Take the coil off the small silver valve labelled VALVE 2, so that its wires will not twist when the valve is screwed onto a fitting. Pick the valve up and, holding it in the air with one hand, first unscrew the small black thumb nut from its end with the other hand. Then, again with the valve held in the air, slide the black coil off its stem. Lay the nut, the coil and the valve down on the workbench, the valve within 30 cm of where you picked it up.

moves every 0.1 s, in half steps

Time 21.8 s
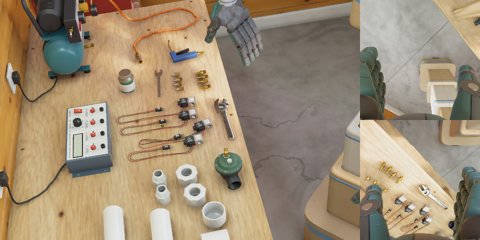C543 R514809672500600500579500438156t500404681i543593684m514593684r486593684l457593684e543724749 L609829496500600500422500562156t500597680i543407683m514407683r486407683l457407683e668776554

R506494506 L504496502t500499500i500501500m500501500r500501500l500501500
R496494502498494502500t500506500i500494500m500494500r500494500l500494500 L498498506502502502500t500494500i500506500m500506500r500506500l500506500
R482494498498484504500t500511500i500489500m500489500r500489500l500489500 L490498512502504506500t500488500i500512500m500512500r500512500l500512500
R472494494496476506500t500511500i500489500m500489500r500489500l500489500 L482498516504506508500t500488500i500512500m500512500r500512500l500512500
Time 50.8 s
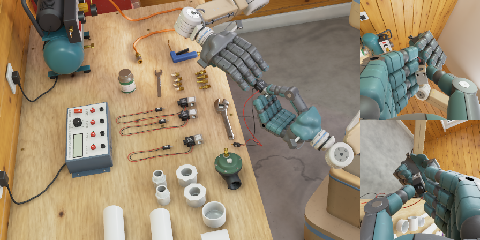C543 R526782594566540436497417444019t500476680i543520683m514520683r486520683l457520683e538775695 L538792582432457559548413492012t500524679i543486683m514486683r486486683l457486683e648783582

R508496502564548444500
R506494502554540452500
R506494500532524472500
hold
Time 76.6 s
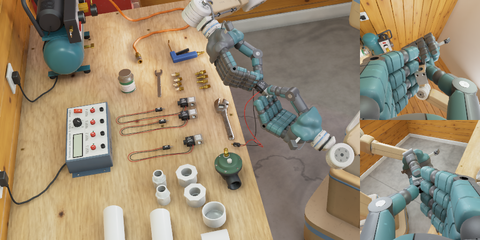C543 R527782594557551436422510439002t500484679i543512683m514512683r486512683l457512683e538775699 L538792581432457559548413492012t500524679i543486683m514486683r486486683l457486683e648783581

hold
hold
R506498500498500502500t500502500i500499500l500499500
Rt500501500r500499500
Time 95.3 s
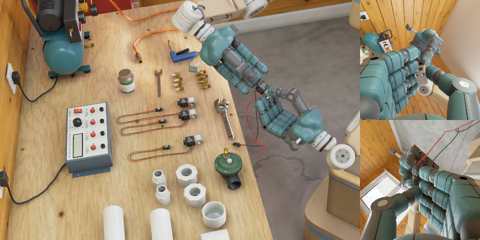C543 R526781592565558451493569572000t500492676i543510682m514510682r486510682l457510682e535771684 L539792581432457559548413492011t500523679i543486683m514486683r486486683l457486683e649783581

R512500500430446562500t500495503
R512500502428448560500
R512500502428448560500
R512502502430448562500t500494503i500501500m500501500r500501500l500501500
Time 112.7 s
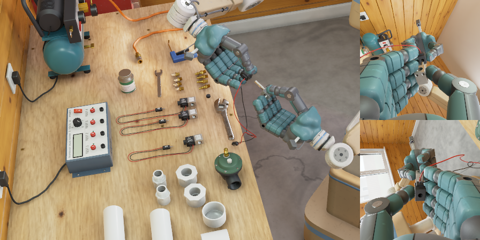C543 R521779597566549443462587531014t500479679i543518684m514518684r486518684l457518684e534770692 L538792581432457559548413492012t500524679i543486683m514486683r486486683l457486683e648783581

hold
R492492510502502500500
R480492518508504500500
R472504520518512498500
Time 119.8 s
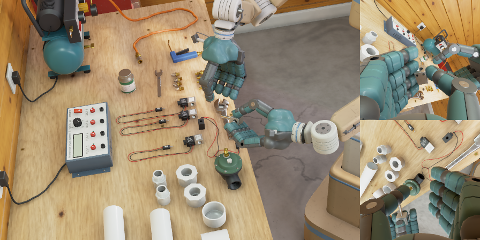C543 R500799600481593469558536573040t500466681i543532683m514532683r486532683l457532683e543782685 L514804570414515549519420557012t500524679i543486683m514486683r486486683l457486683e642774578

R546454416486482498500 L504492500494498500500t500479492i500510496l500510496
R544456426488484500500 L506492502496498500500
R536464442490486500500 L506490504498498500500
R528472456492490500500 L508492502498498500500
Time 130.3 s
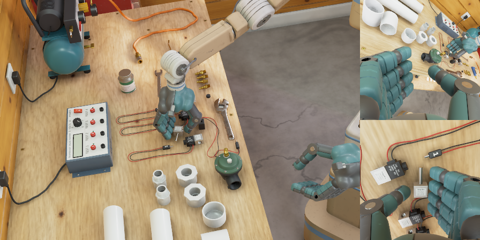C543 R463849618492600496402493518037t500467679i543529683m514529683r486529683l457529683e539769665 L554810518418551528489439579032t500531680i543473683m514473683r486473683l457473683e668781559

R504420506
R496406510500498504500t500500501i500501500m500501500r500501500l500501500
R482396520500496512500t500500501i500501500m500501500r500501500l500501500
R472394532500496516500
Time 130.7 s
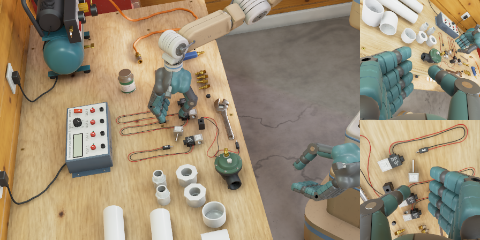C543 R460829621486599496402486516038t500466680i543530683m514530683r486530683l457530683e537770674 L554809518418551528489439579032t500531680i543473683m514473683r486473683l457473683e668781559

R470396540502494520500
R472404540504492522500
R482418534504492518500
R490436524502494514500 L504496502
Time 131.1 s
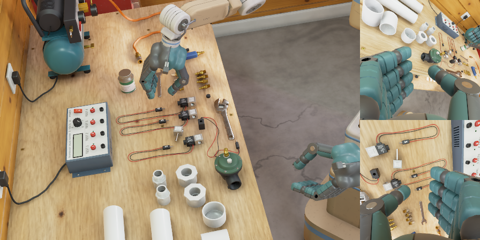C543 R454810629471596497405472510038t500466680i543531683m514531683r486531683l457531683e534768684 L554809518418551528489439579032t500531680i543473683m514473683r486473683l457473683e668781559

R498466512502498508500
R502488504
hold
hold
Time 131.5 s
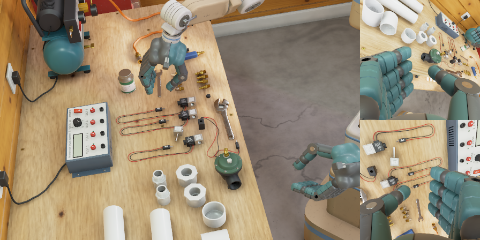C543 R453808629469595498405470510038t500466680i543531683m514531683r486531683l457531683e533767686 L554810518418551528489439579032t500531680i543473683m514473683r486473683l457473683e668781559

hold
hold
hold
hold
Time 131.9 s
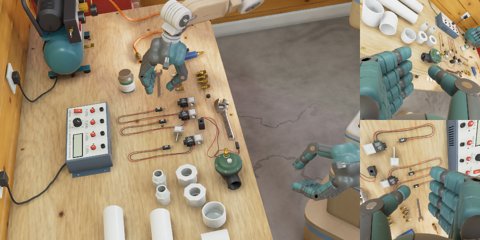C543 R453808629469595498405470510038t500466680i543531683m514531683r486531683l457531683e533767686 L554809518418551528489439579032t500531680i543473683m514473683r486473683l457473683e668781559

hold
hold
hold
hold
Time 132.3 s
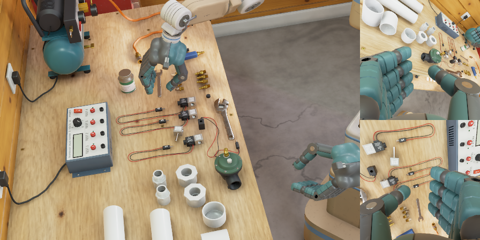C543 R453808629469595498405470510038t500466680i543531683m514531683r486531683l457531683e533767686 L554809518418551528489439579032t500531680i543473683m514473683r486473683l457473683e668781559

done
